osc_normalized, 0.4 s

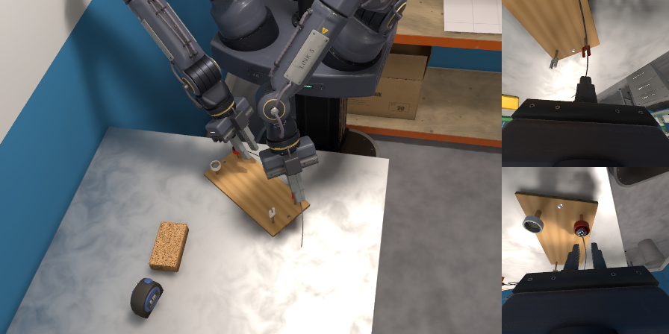R 417 -2 858, 11 46 -88, -97 24 0, 22. L 528 162 895, 30 32 -90, -61 79 8, 0. Camera 1149 402 1879, -53 -30 -79, -37 92 -10

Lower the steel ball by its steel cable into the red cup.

[-0.009, -0.037, 0.401, 0.000, 0.000, 0.000, 0.60, 0.016, 0.004, -0.063, -0.059, 0.029, 0.002, 0.99]
